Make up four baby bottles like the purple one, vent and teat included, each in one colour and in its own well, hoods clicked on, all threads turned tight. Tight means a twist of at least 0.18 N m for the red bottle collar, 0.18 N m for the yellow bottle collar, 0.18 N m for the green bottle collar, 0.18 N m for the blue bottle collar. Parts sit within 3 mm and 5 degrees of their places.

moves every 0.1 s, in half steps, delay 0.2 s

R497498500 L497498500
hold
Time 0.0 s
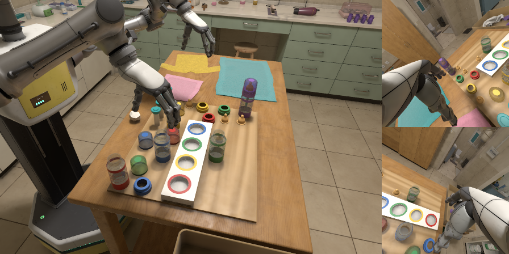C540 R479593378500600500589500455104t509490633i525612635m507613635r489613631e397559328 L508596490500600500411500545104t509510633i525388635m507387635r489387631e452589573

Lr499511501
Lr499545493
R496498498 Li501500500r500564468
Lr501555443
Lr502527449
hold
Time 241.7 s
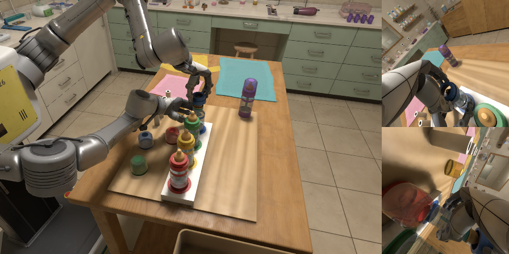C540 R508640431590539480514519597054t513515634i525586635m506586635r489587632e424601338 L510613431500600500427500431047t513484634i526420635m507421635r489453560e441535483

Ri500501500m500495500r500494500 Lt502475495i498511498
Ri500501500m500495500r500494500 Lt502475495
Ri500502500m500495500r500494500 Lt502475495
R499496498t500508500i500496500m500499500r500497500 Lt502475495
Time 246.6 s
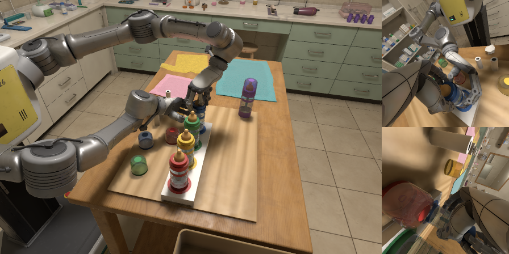C540 R508640431590539480514519597049t513516634i525582635m506580635r488577631e424601338 L510622429500600500575500567050t513485634i526419636m507420635r489453560e456571486

Rt500525495r501496499 L497498500500498500500t500502500i500498500m500498500
Rt500525495 Lt499504500i499494500m500494500r500501502
Rt500524495 L496498498500496500500t500502500m500492500r500503506
Rt500525495 L496498498500466500500t500500499m500495500r500503507e487488525
Rt500525495 L499496498502428499500t500498500i500499500r500502507
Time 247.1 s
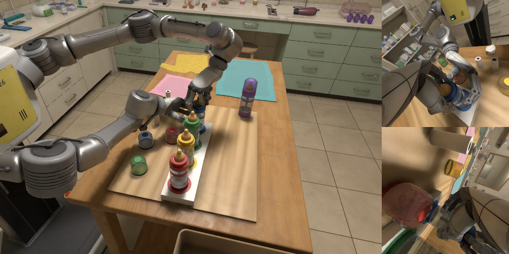C540 R508640431590539480514519597049t513516634i525581635m506580635r489577631e424601338 L510622429500600500573500568059t512488634i525413636m507414636r489454562e456571486

Rt500525496 L498494501500404500500r500501505
Rt499525496 L497496503499398498500m500501500r500500504
Rt499525496r500497500 L498498501499398498500e443464575
Rt500525495 L497496500499398498500r500500501
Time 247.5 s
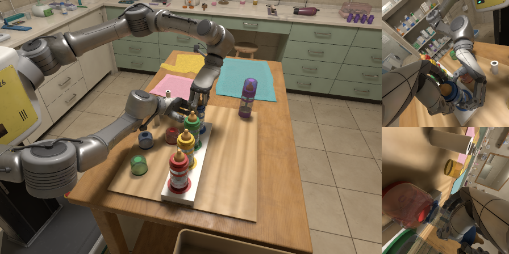C540 R508640431590539480514519597049t513516634i525581635m506580635r489577631e424601338 L511622430499600501529499596059t512487634i525412636m507412636r489457570e447566502

Rt500525495 L497496500499402498500
Rt499525495r500496499 L497498500497410497500e461462528
Rt499525495 L497498500497414497500
Rt499525495 L496496498497416497500
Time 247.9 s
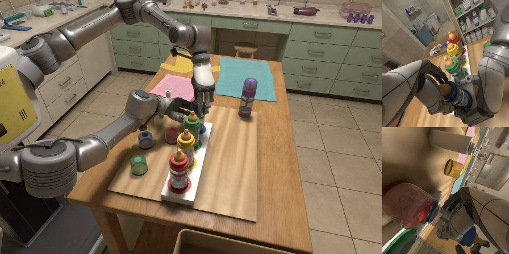C540 R508640431590539480514519597049t513516634i525581635m506580635r489577632e424601338 L511622430499600501458498591058t513486634i525412636m507412636r489457571e437557512

Rt499525495 L493496498500416497500
Rt499525495 L495498497500410497500e510490481
Rt499525495 L496498498500402497500
Rt499525495 L497496497500398497500
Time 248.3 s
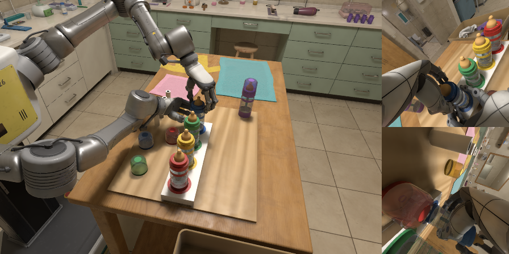C540 R508640431590539480514519597049t513516634i525581635m506580635r489576632e424601338 L510622431499600500413499549058t513486634i525412636m507412636r489457571e435553512

Rt499525495 L496496498502398499500e541482431
Rt499525495 L496498498502398499500
Rt499525495 L496496498502398499500e543478405
Rt499525495 L496498498503398500500
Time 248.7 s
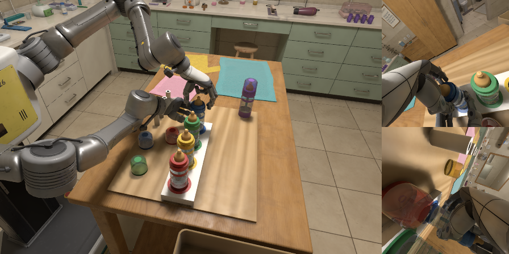C540 R508640431590539480514519597049t513516634i525581635m506580635r489576632e424601338 L510622431500600499403499477058t513486634i525412636m507412636r489457571e442550499

Rt499525495 L496496498503398500500e535482393
Rt499525495 L495496497503398500500
Rt499525495 L495496497503402500500e529498401
Rt499525495i498487497 L496498495501424502500
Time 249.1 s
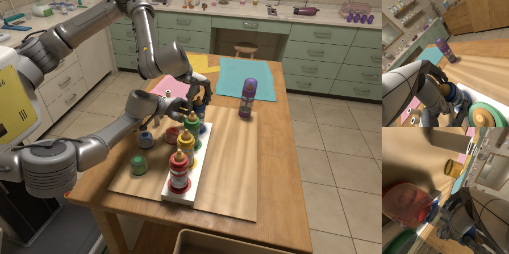C540 R508640431590539480514519597049t513516634i525581635m506580635r489576632e424601338 L510622431500600499445499417058t513486634i525412636m507412636r489457571e449546480

Rt499525495m500492497 L498496494501450502500
Rt499525495 L497496497503476500500
Rt499525495i499487498 L496496498503492500500
Rt499525495m500492498
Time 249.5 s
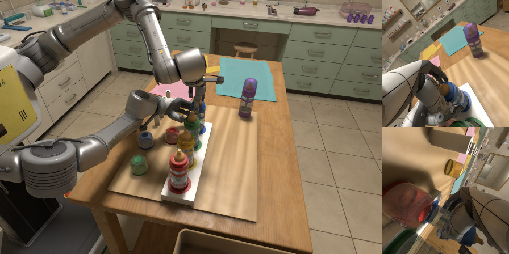C540 R508640431590539480514519597049t513516634i524581635m506580635r489576632e424601338 L510622430500600499492499400058t513486634i525412636m507412636r489457571e452546469

Rt499525495
Rt499525495 Lt500498500i500502500m500502500
Rt499525496 L499498498500502500500t501495500i500505500m500505500
Rt499525496 Lm500505500
Rt499525496 L497498500500502500500t501496500i500505500m500506500
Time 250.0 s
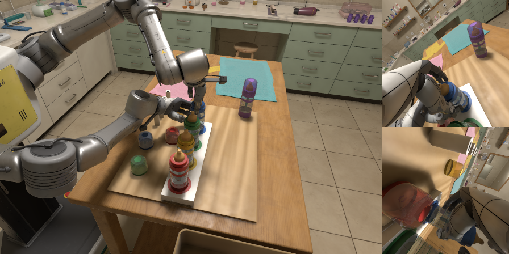C540 R508640431590539480514519597049t513516634i525581635m506580635r489576632e424601338 L510622430500600500492500400057t513486634i525413636m507413636r489457571e452546469

Rt499525495 L496498498500510500500t500501500i500506500m500500499
Rt499525495 L497498500500544500500t500495499i500503499m500503499
Rt499525495 L497498500500582500500t501487498i500505499m500506498r500500497
Rt499525495 L496498498499602498500t501481497i499507499m500509498e476496579
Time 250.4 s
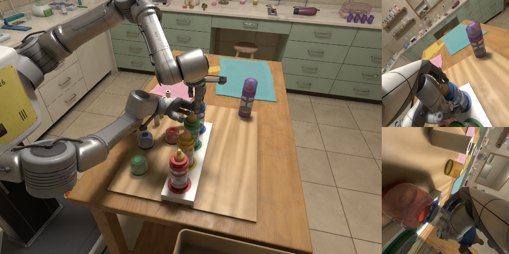C540 R508640430590539480514519597049t513516634i525581635m506580635r489576632e424601338 L510622430500600500478500402051t513484634i525418636m507416635r489457571e451546472

Rt499525496 L496498498499606498500t501482497m500508498r500500497
Rt499525496 L496496498499606498500t501482497i499509499m500509498r500500497
Rt499525495 L497498500500606500500t501483497r500500497e466520595
Rt499525495 L497498500499606498500t501483497r500500497
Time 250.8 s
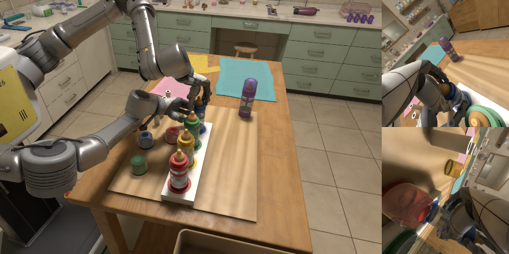C540 R508640431590539480514519597049t513516634i525581635m506580635r489576632e424601338 L510622430500600500422500437048t513481634i525417636m507417635r489457568e445547491

Rt498525495 L496498498497606500500t501482497r500499497
Rt498525495 L497498500497606500500t501482497r500499497e464522568
Rt498525495 L497498500497604500500t501482497r500499497
Rt498525495 L497498500497594500500t501482497r500499497
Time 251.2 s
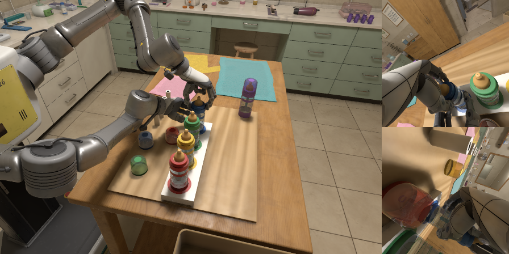C540 R508640431590539480514519597049t513516634i525581635m506580635r489576632e424601338 L510622430500600501402500520048t513481634i526418636m507417635r489456564e437551508

Rt498525495 L500498500498586501500t501482497
Rt498525495 L500498500500582500500t501482497r500499499
Rt498524495 L499498498500582500500t501482497r500498499e523544499
Rt498524495 L499498498498584501500t501482497e537570494
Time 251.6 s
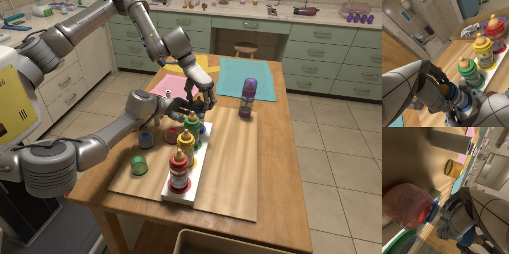C540 R508640431590539480514519597049t513516634i525582635m506580635r489577632e424601338 L510622430500600501435500576048t513481634i526418636m507417635r489455561e435553512

Rt498524495 L497498500500592503500t501482497
Rt498524495r500496499 L496498498500602503500t501483497
Rt498524496 L496498495500606503500t501483497
Rt498524496 L497498497500606503500t501483497
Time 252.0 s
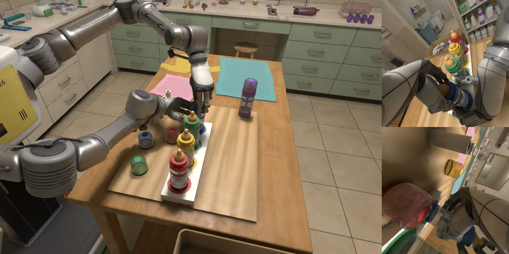C540 R508640431590539480514519597049t513516634i525582635m506580635r489577632e424601338 L510622430501600501486500599048t513481634i526418636m507417635r489453560e443565508

Rt498524496 L497498497501606502500t501482497e566534393
Rt498524495 L497498497501602502500t501483497
Rt498524495 L497496497503568500500t501483497
Rt498524495 L496498498t501483497
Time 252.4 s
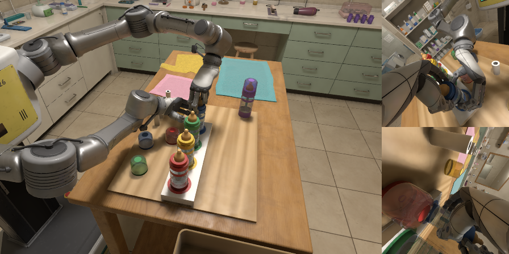C540 R508640431590539480514519597049t513516634i524582635m506580635r489577632e424601338 L510622430501600499560501580048t513481634i526418636m507417635r489453560e455572490

Rt498524495 L494496500503506500500t501483497
Rt497524496 Lt501483497
Rt497524496 Lt501482497
Rt497525496 Lt501486498i499507499m500507499
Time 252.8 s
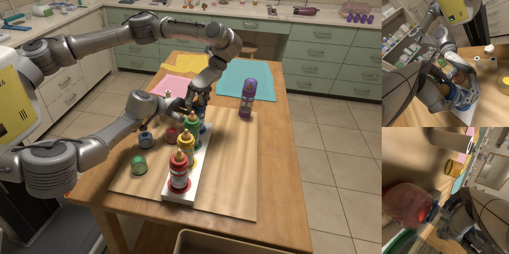C540 R508640431590539480514519597049t513516634i524582635m506580635r489576632e424601338 L510622430500600499575501566048t513481634i526418636m507417635r489453560e457573486

Rt497525495 L497498497502498499500t500495500i500503500m500503500
Rt497525495 Lt500501500i500499500m500499500
Rt497525495 L497498500500498500500
Rt497525495 L497498500500498500500i500499500m500499500
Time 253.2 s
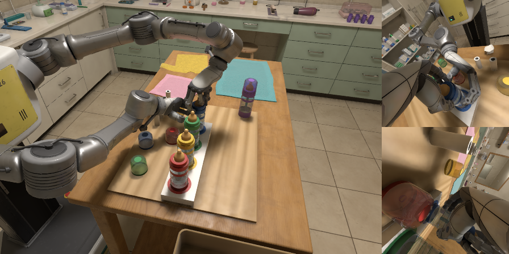C540 R508640430590539480514519597049t513516634i524582635m506580635r489576632e424601338 L510622430500600500575500566049t513482634i526418636m507417635r489453560e457573486

Rt497525495 Lt500501500i500499500m500499500
Rt497525495 Lt500502500i500497500m500497500
Rt497525495 Lt499504500i500496500m500496500
Rt497525495 L496496498502494499500m500498500r500500501
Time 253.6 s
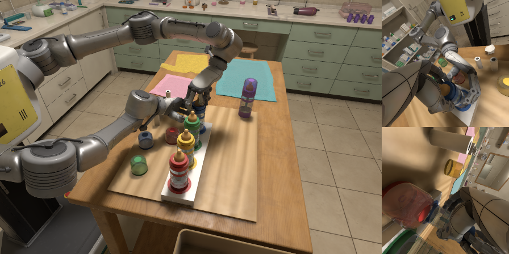C540 R508640431590539480514519597049t513516634i524581635m506580635r489576632e424601338 L510622430500600500574500567052t513483634i526415636m507416635r489453560e457573486

Rt497525495i500487497 L496496498502460499500t500502500m500499500r500502505e488494532
Rt497525495 L497498500500422500500r500503507e466482568
Rt497525495 L496498501499400498500t500499500r500503507
Rt497525495 L496496501499396498500r500501506
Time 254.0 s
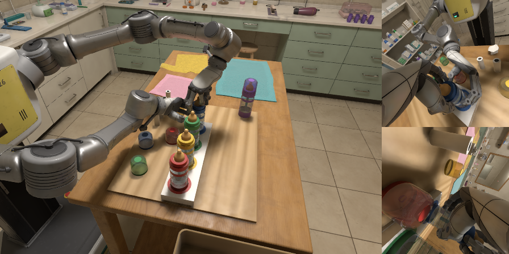C540 R508640431590539480514519597049t513516634i525581635m506580635r489576632e424601338 L510623430500600501560499580058t512487634i526412636m507413635r489454563e453570494

Rt497525495i499488498m500492498 L496496498497394500500r500501504e443466575
Rt497525495 L496496498499394498500r500500503
Rt497525495 L496496498499402498500
Rt497525495 L496498498497410497500r500500501
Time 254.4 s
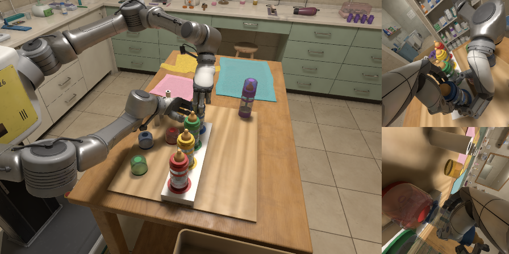C540 R508640431590539480514519597049t513516634i525581635m507580635r489576632e424601338 L510623430499600501487499599058t513486634i526412636m507413635r489456570e441563510

Rt497524495 L496498498497412497500
Rt497524495 L495498497497412497500
Rt497525495 L496496495499412498500e503492492
Rt497525495 L496498495499406498500
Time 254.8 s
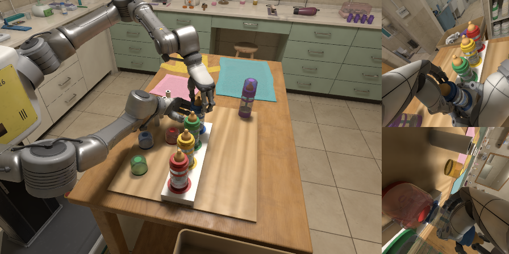C540 R508640431590539480514519597049t513516634i525581635m507580635r489576632e424601338 L510622430499600501428499569058t513486634i526412636m507413635r489457571e435559515

Rt497525495 L497498497500400497500
Rt497524495 L497500497502396499500e542490438
Rt497524495 L497498497502394499500
Rt497525495 L497496497503394500500
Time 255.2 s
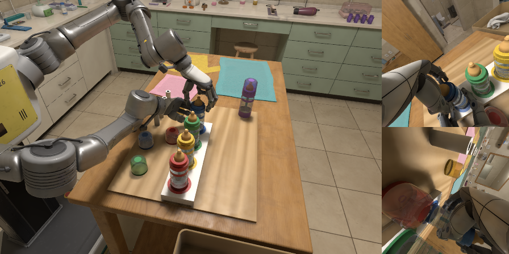C540 R508640431590539480514519597049t513516634i525581635m507580635r489576632e424601338 L510623430499600499400499496058t513486634i526412636m507413635r489457571e441557507

Rt497524495 L499496498503396500500e547486404
Rt497524496i499487498 L497496497503396500500
Rt497524496 L496496498503396500500e539494398
Rt497524496 L496500498504394502500e529486393
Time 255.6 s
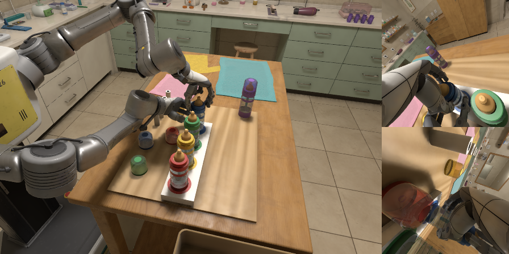C540 R508640431590539480514519597049t513516634i525581635m507580635r489576632e424601338 L510622430500600498431499428058t513486634i526412636m507413635r489457571e449554489

Rt497525495 L496498498504404502500e515468392
Rt497525495 L495494497503442500500
Rt497525495 Le501488467
Rt497524495
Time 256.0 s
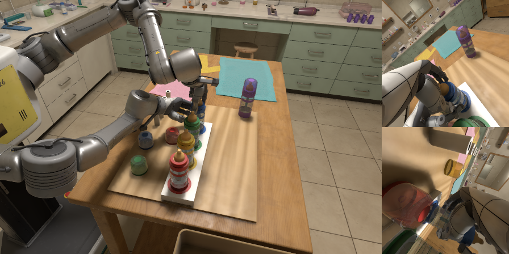C540 R508640431590539480514519597049t513516634i525581635m507580635r489576632e424601338 L510623430500600499485499401058t513486634i526412636m507413635r489457571e453549472

Rt497524495
Rt497525495 Lt500498500i500502500m500502500
Rt497525495 Lt501495500i500505500m500505500
Rt497524495 L499498498500502500500e499496490
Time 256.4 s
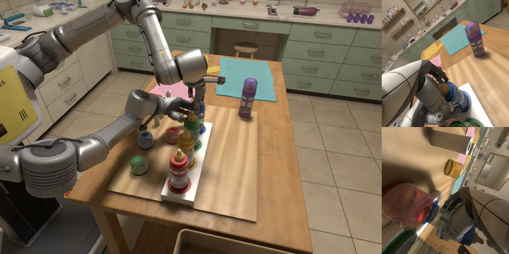C540 R508640431590539480514519597049t513516634i525581635m507580635r489576632e424601338 L510622430500600500488500401058t513486634i526412636m507413635r489457571e452548471

Rt497524495 L497498500t501495500i500505500m500505500e497490487
Rt497525495 L496498498500512500500t500501500i500506500m500499500e496490495
Rt497525495 L497498500500548500500t500501500i499501500m500501500
Rt497524495 L497498500500584500500t500493499i499503499m500504499r500500499
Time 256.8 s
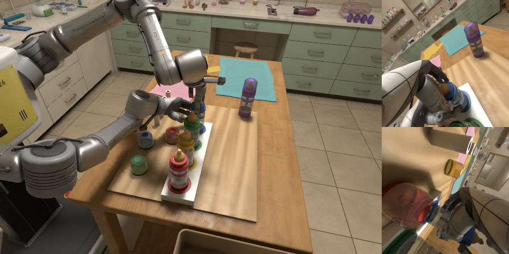C540 R508640431590539480514519597049t513516634i525581635m507580635r489576632e424601338 L510622430500600500484500401050t513483634i526417636m507416636r489457571e451545470

Rt497524495 L497498500500602500500t501485498i499505499m500507499r500500497
Rt497524495 L496498498499604498500t501481497i499509498m500509498
Rt497524495 L496498498499604498500t501483497r500500497
Rt497525496 L496498498499604498500t501482497i499511499m500509498r500500497
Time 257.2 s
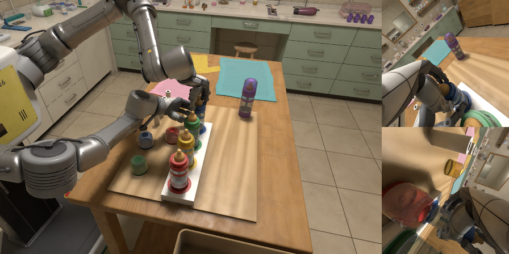C540 R508640431590539480514519597049t513516634i525581635m507580635r489577632e424601338 L510623430500600500426500433048t513482634i525418635m507417635r489456569e447546487

Rt497525496 L499498498497606500500t501482497r500500497e462524588
Rt497525495 L497498500497606500500t501482497r500500497
Rt497525495 L496498498497606500500t501482497i499510498r500499497
Rt497525495 L497498500497602500500t501482497r500499497
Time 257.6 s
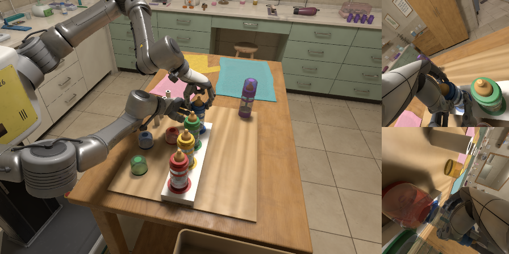C540 R508640431590539480514519597049t513516634i525581635m507580635r489576632e424601338 L510623430499600501400499494047t513482634i525418636m507418635r489456566e439550506

Rt497525495 L497498500497594500500t501482497r500499497e483504523
Rt497525495 L498498501498586501500t501482497
Rt497525495 L500498500500580500500t501482497r500499498e511518498
Rt497524495i499487497 L502498499500580500500t501482497e527550498
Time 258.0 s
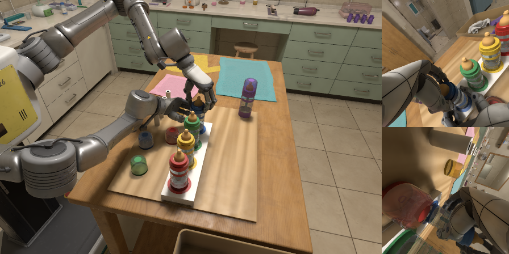C540 R508640431590539480514519597049t513516634i525581635m507580635r489577632e424602338 L510623430500600501422500562047t513482634i525419635m507418635r489455562e434552512

Rt496524495 L498498501500584503500t501482497r500499499e539566490
Rt496524495 L497498500500594503500t500482497i499509499r500499499
Rt496524496 L496498498500602503500t500482497
Rt496524496 L496498495500604503500t500482497e564544424
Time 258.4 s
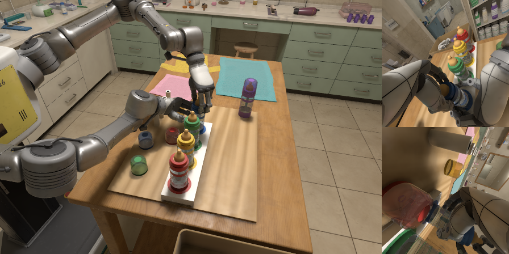C540 R508640431590539480514519597048t513516634i525581635m507580635r489577632e424601338 L510623430501600501481500598047t513482634i526419635m507418635r489454560e441563511

Rt496524496 L497498497501604502500t500482497
Rt496525496 L496498498501606502500t500482497e563530393
Rt496525495 L497498500501598502500t500482497
Rt496525495 L496498498503562500500t500482497
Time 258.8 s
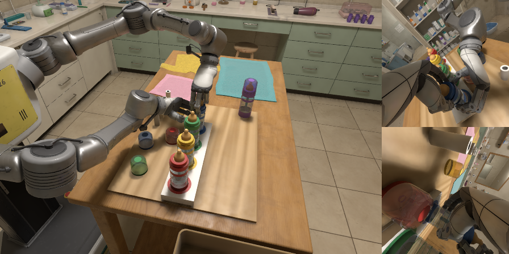C540 R508640431590539480514519597049t513516634i525581635m507580635r489576632e424601338 L510623430501600499554501584047t513482634i526418635m507418635r489454560e453570494

Rt496525495 L496498498504524502500t500482497
Rt496525495 Lt500482497
Rt496525495 Lt500482497
Rt496525495 Lt500486498i500507499m499506499
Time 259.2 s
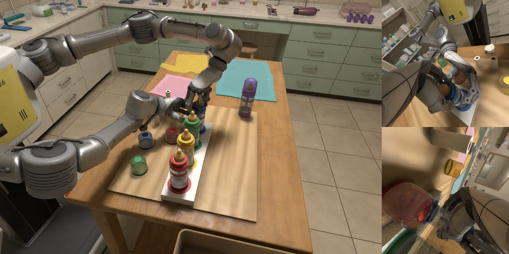C540 R508640431590539480514519597049t513516634i525581635m507580635r489576632e424602338 L510623430500600499575501566047t513482634i526418635m507418635r489454560e457572486

Rt496525495 L497496497502498499500t500495500i500502500m500502500
Rt496525495 Lt500501500i500499500m500499500
Rt496525495
Rt496525495 Li499499500m500499500
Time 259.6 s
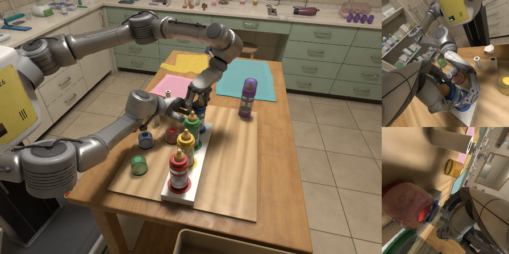C540 R508640430590539480514519597049t513516634i525581635m507580635r489576632e424601338 L510623430499600500575501566049t513482634i526418636m507418635r489454560e457572486

Rt496525495 L497498500502498499500t500501500i500499500m500499500
Rt496525495 Lt500503500i500497500m500497500
Rt496525495 Lt499504500i500495500m500496500r500501503
Rt496525495 L496498498500492500500t500503500r500501506
